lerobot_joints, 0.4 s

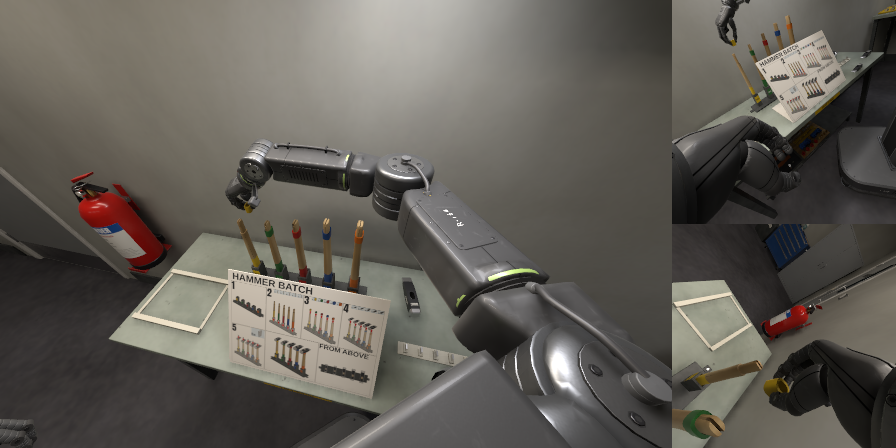R joints 88 18 -90 66 76 -49 -8, 679 -17 354, 26 -16 -95, 56 83 1, 12, tips 12 27 105, 20 51 106, 5 52 105, -9 36 47, -18 35 42. L joints 16 91 -44 88 136 -67 -70, 341 443 236, -34 -18 -92, -57 82 4, 23, tips 13 -21 105, 20 -58 105, 5 -57 105, -8 -34 55, -18 -33 49. Torso joints 806. Base. Head -25 44. Camera 128 -33 759, 65 -31 -70, -43 -90 0
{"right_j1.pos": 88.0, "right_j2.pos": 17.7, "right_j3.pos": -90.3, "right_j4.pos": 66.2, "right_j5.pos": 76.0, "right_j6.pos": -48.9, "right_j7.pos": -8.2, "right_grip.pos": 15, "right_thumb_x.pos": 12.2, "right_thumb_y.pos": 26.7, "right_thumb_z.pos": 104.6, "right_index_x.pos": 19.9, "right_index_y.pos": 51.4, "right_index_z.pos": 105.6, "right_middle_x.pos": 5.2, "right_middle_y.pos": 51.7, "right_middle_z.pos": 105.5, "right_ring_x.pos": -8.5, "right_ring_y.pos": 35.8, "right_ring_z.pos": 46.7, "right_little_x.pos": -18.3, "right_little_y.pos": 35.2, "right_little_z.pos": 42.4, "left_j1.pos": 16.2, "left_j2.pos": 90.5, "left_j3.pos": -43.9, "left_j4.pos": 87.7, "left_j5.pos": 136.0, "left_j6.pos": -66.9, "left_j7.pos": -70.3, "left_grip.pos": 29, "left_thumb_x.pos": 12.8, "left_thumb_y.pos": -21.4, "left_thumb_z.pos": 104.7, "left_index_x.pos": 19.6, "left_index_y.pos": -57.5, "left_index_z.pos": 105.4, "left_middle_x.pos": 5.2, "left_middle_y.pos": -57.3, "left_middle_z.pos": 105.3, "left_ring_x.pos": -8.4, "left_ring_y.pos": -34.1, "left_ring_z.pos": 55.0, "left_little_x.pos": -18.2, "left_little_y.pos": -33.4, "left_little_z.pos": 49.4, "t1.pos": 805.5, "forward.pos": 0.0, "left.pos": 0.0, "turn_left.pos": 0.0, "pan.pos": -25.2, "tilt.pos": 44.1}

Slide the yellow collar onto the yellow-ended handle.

{"right_j1.pos": 86.5, "right_j2.pos": 10.0, "right_j3.pos": -91.2, "right_j4.pos": 59.5, "right_j5.pos": 72.1, "right_j6.pos": -48.6, "right_j7.pos": -3.2, "right_grip.pos": 1, "right_thumb_x.pos": 14.4, "right_thumb_y.pos": 41.4, "right_thumb_z.pos": 99.8, "right_index_x.pos": 18.6, "right_index_y.pos": 43.6, "right_index_z.pos": 103.0, "right_middle_x.pos": 4.9, "right_middle_y.pos": 45.0, "right_middle_z.pos": 102.6, "right_ring_x.pos": -8.9, "right_ring_y.pos": 35.3, "right_ring_z.pos": 47.1, "right_little_x.pos": -18.0, "right_little_y.pos": 35.2, "right_little_z.pos": 42.3, "left_j1.pos": 16.1, "left_j2.pos": 90.6, "left_j3.pos": -43.9, "left_j4.pos": 87.9, "left_j5.pos": 136.1, "left_j6.pos": -66.8, "left_j7.pos": -70.2, "left_grip.pos": 29, "left_thumb_x.pos": 12.7, "left_thumb_y.pos": -21.5, "left_thumb_z.pos": 104.7, "left_index_x.pos": 19.6, "left_index_y.pos": -57.7, "left_index_z.pos": 105.4, "left_middle_x.pos": 5.2, "left_middle_y.pos": -56.6, "left_middle_z.pos": 105.2, "left_ring_x.pos": -8.5, "left_ring_y.pos": -34.3, "left_ring_z.pos": 54.9, "left_little_x.pos": -18.0, "left_little_y.pos": -33.5, "left_little_z.pos": 49.0, "t1.pos": 805.6, "forward.pos": 0.0, "left.pos": 0.0, "turn_left.pos": 0.0, "pan.pos": -25.2, "tilt.pos": 44.1}
